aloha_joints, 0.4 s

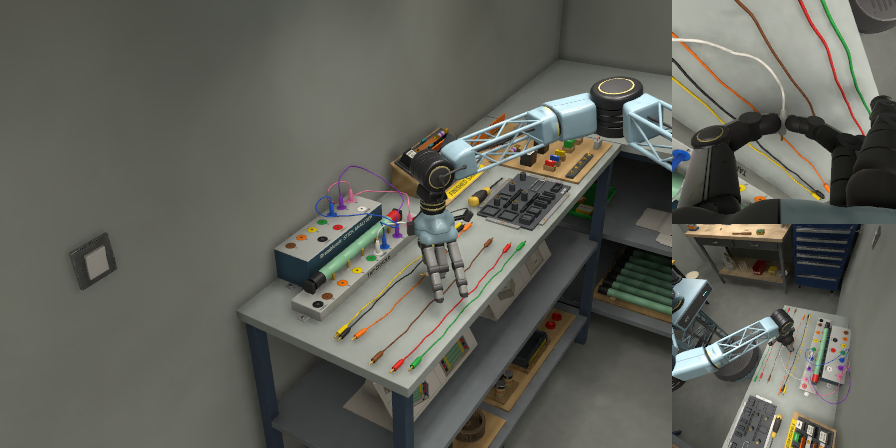R joints 48 89 80 98 92 -80 95, 740 -18 40, -4 3 -100, -70 71 4, 4, tips 0 -16 158, 30 115 165, 0 11 160, -30 113 166. Torso joints 605. Base. Camera 141 1331 1099, 46 -71 -52, -86 -51 -7
[0.843, 1.551, 1.398, 1.714, 1.611, -1.398, 1.651, 0.03, 0.000, -0.016, 0.158, 0.030, 0.115, 0.165, 0.000, 0.011, 0.160, -0.030, 0.113, 0.166, 0.605, 0.000, 0.000, 0.000]

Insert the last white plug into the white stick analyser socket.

[0.895, 1.466, 1.449, 1.736, 1.599, -1.434, 1.370, 0.00, 0.000, -0.008, 0.153, 0.030, 0.110, 0.168, 0.000, -0.002, 0.152, -0.030, 0.111, 0.167, 0.605, 0.000, 0.000, 0.000]
